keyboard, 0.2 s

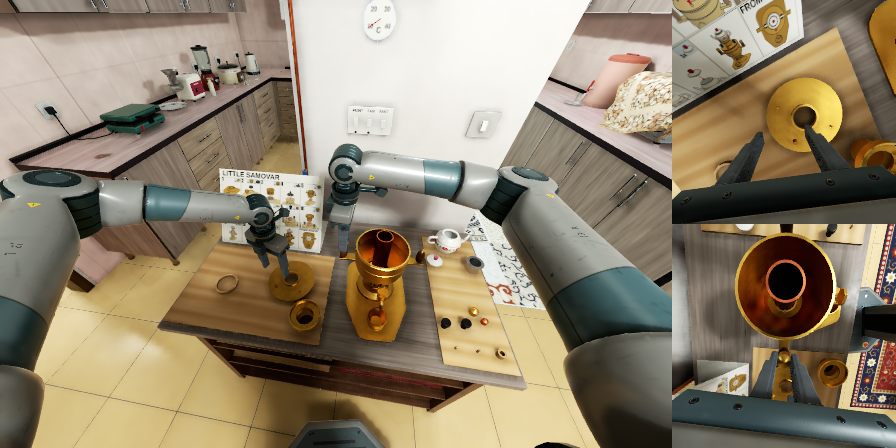R 24 502 453, 0 100 0, -22 0 -98, 23. L -206 642 464, 0 100 0, 88 0 -47, 74. Camera 1514, 0 68 73, 100 0 0

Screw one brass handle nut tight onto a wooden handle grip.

R> z13
